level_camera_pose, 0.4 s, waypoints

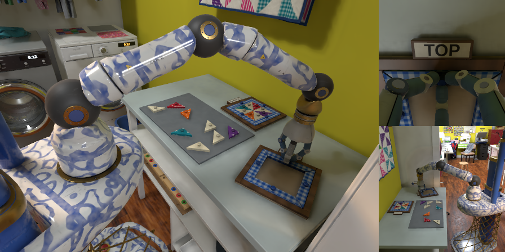R 345 489 539, -1 100 -1, 42 0 -91, 10, tips 0 -13 146, 11 7 146, -11 7 147. Base. Camera 520, 2 57 82, 100 -4 0
R586622385499600499542500409010t500500500i500500500m500500500 B500500500

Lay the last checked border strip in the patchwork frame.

R586622385499600500542500409018t500497500i504502500m496502500
